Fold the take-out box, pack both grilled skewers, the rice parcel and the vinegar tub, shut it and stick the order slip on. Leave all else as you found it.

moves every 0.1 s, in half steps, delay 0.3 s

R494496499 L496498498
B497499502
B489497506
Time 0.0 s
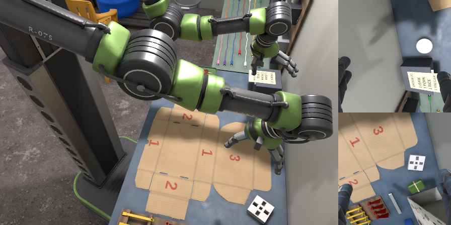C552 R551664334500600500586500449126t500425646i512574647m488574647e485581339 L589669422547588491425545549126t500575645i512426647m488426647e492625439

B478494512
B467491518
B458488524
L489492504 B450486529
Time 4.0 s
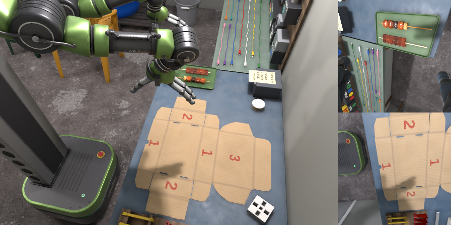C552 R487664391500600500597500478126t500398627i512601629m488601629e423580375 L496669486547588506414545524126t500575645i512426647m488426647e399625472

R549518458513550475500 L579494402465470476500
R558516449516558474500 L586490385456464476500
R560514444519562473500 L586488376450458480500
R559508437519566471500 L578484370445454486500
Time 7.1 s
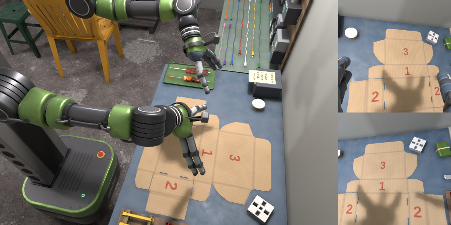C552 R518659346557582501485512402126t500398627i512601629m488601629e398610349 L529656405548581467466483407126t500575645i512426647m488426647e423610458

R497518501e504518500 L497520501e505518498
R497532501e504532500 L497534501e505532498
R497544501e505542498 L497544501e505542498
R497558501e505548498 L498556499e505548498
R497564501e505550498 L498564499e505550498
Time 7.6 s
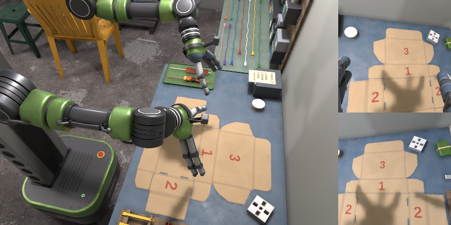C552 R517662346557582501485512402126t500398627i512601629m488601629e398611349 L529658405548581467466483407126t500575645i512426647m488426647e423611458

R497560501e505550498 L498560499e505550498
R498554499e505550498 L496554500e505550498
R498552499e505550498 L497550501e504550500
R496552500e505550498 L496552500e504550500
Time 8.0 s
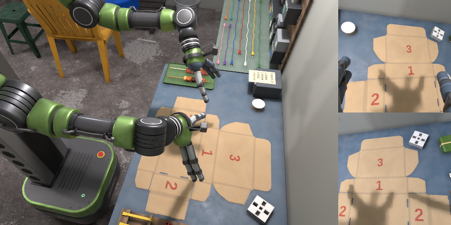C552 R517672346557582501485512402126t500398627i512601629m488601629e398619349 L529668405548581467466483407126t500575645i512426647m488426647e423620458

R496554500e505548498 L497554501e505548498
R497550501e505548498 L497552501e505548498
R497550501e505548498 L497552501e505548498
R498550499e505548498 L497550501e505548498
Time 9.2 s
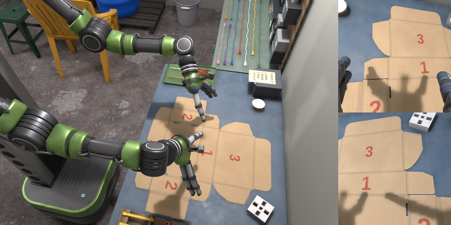C552 R517699346557582501485512402126t500398627i512601629m488601629e398646348 L529695405548581467466483407126t500575645i512426647m488426647e423647458

R497540501e504548500 L497540501e504548500
R497528501e504542500 L497528501e504542500
R497516501 L497516501
hold
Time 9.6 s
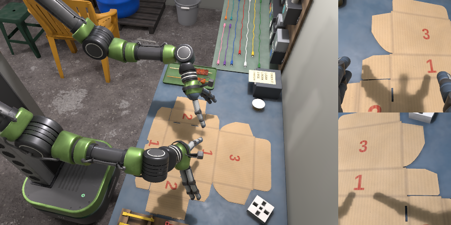C552 R517708346557582501485512402126t500398627i512601629m488601629e399655348 L529704405548581467466483408126t500575645i512426647m488426647e423655458

R497500501
hold
hold
R501528503 L498528499
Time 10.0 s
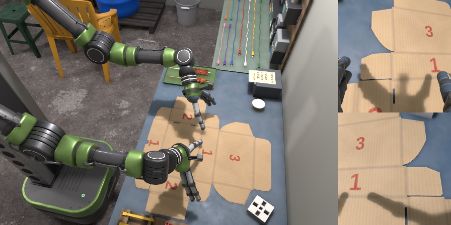C552 R517711346557582501485511402126t500398627i512601629m488601629e398661349 L529707405548581467466483407126t500575645i512426647m488426647e423661458

R502556505 L496556498
R499570506 L494568499
R498562505 L494560499
R495538502 L496536500
R494516504 L493516501
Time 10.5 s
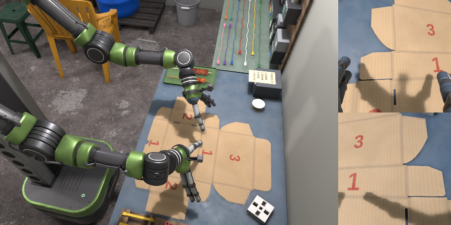C552 R518714346557582501485512402126t500398627i512601629m488601629e399660348 L529711405548581467466483408126t500575645i512426647m488426647e424661458

R483502510 L482502505
R471500520 L468502512
R459500532m500502499 L457502527
R453500541 L451502537
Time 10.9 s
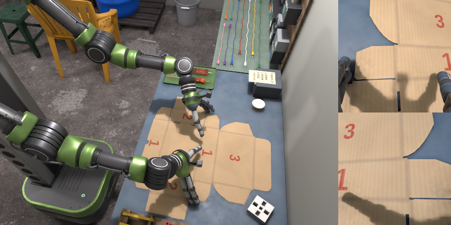C552 R518723347557582501485511402126t500398627i512601629m488601629e400659348 L529718405548581467466483407126t500575645i512426647m488426646e424661457

R445500539m500501499 L443502538
R440498532 L438502531
R435498523 L432502524
R433498518 L430502519
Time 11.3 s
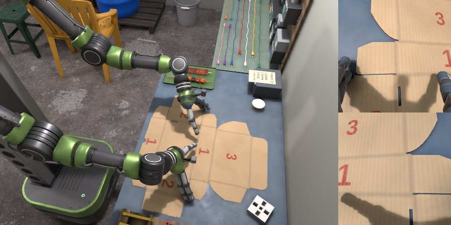C552 R512723351557582501485511402126t500398627i512601629m488604628e394665351 L523719408549581468466484407126t500575645i512426647m488426647e417666459

R432500515 L430502519
R432500515 L429502517
R432500515 L429500517
R434500516 L429500517
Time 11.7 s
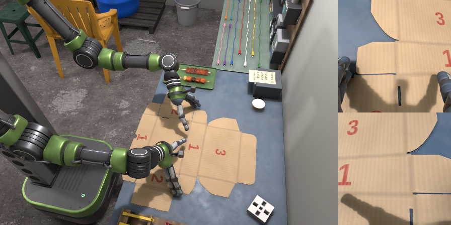C552 R502723356557582501485511402126t500398627i512601629m488602629e382672354 L513719413549581468466484407126t500575645i512426647m488425646e406672462

R436500515 L434502516m500501501
R441500513 L439502514
R458500510 L458502510m500502501
L475502506
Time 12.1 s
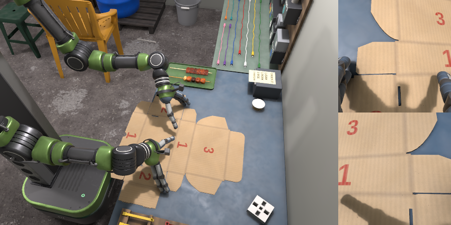C552 R491723359557582500485511402126t500398627i512601629m488602629e371677357 L502719415549581468466484407126t500575645i512426647m488425646e395677465

hold
Lm500502500
hold
hold
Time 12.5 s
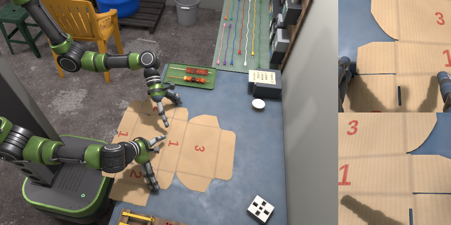C552 R483723360557582500485511402126t500398627i512601629m488602629e363679358 L494719417549581468466484407126t500575645i512426647m488426647e388679466

R503476497 L502480496
R510450491 L501462498497504497500
R520422485 L477464512494516475500
R527408479 L441486533491532452500m500499500
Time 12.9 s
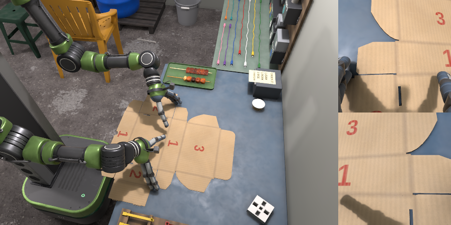C552 R483723360557582500485511402126t500398627i512601629m488602629e363679358 L494719417549581468466484407126t500575645i512426647m488426646e387679466

R532400477m500501500 L408510553486544433500
R534398478 L395522563484550423500
R531410481m500499500 L401526559484546427500
R525426483 L418522547487538437500
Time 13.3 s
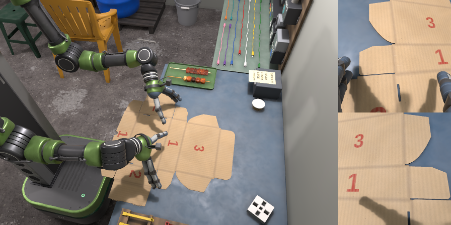C552 R486713358557582501485512402126t500398627i512601629m488602629e367678357 L491714419555574462457486411126t500575645i512426647m488427647e382681468

R516454488 L448514527492524459500
hold
hold
Rm500503498
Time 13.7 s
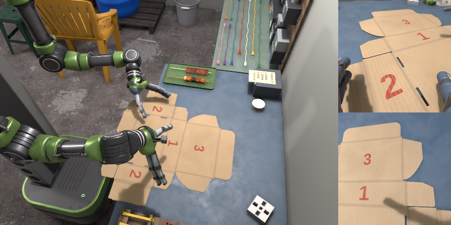C552 R491697355557582501485512402126t500398627i512601629m488602629e375675355 L475717428566544440432502427126t500575645i512426647m488426647e364682470

hold
hold
hold
hold
hold
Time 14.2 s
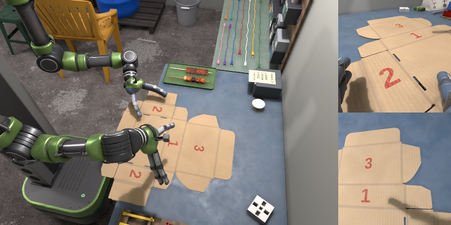C552 R492694354557582501485511402126t500398627i512601629m488602628e377674354 L472718430567538436429507430126t500575645i512426647m488426647e362682470

hold
Ri500488509m500489509
Ri500482512m500482513
Ri500478513m500478514
Ri500477511m500477512
Ri500476509m500476510
Ri500476507m500476508
Ri500475505m500475506
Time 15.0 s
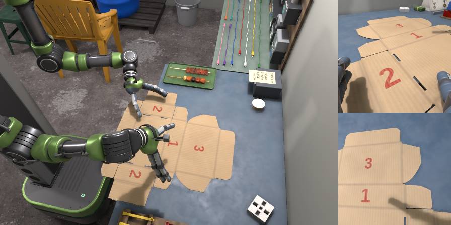C552 R492694354557582501485512402126t500398627i512586640m488588640e377674354 L472718430567538436429507430126t500575645i512426647m488426647e362682470

Ri500475503m500475504
Ri500475501m500475502
Ri500475499m500475500
Ri500476497m500475498
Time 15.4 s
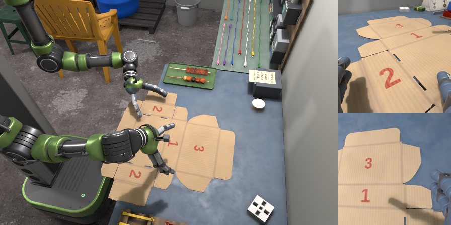C552 R492694354557582501485512402126t500398627i512558649m488559650e377674354 L472718430567538436429507430126t500575645i512426647m488426647e362682470

Ri500476495m500476496
Ri500477493m500476494
Ri500478491m500477492
R500500489500502500500i500479490m500478490 L498500499
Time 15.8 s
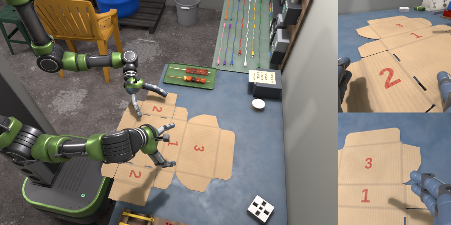C552 R492694354557582501485512402114t500398627i512528650m488530652e377674354 L472718430567538436429507430126t500575645i512426647m488426647e362682470

R504504471499502497500i500480488m500479489 L498502499
R505506454497502497500i500482487m500481488
R507508446495502496500i500484487m500486489 L500504500
R506508442495502496500i500489488m500491491 L500504500501500498500
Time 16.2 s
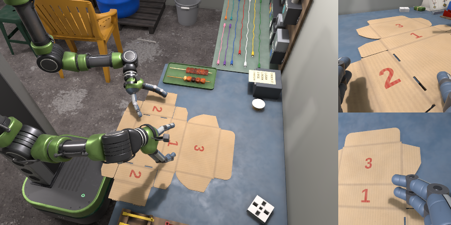C552 R493694354557582501484511402087t500398627i512502640m488502644e377674354 L472718430567538436429507430126t500575645i512426647m488426647e362682470

R509506441495502496500i500493490m500495492 L500504500
R509506441495502496500i500496492m500497493 L498504499
R509506441495502496500i500498492m500498493
R507508440495502496500i500499493m500498493 L497504501
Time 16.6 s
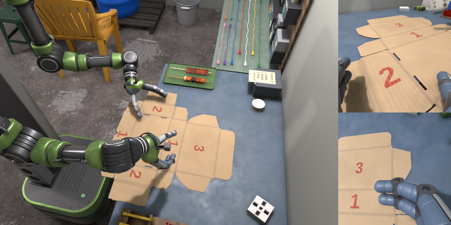C552 R494696344559581498483510402067t500398627i512481624m488482629e378674351 L472719430567538436429508430126t500575645i512426647m488426647e362682470

R506508442497504497500i500499493m500498493 L497504501
R506508442497504497500i500499493m500498493 L497504501
R508506442495502496500i500500492m500499492 L498504499
R507506440495502496500i500500493m500499493 L498504499
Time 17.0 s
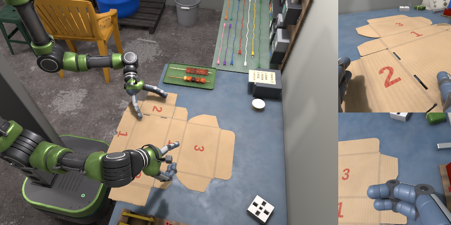C552 R496697335561579496483508402064t500398627i512478615m488479622e379673349 L472720429567537436429508430126t500575645i512426647m488426647e362682470

R506508442495502496500i500500493m500499493 L500504500
R507508440495502496500i500501493m500500493 L499504502
R508506442495502496500i500501493m500500492
R509506441495502496500m500501493 L497504501501500498500
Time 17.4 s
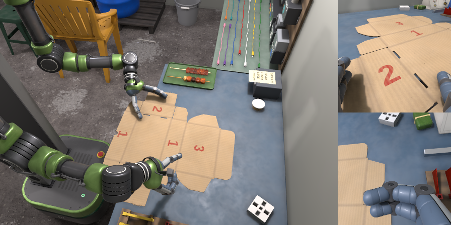C552 R498699325562578493481506402063t500398627i512477606m488477612e381671345 L472721429567537436429508430126t500575645i512426647m488426647e363682470

R506506442495504496500m500501493
R506506442m500501494 L498504499
R506508443497502497500 L498504499
R507508455497502497500 L497504501506500496500
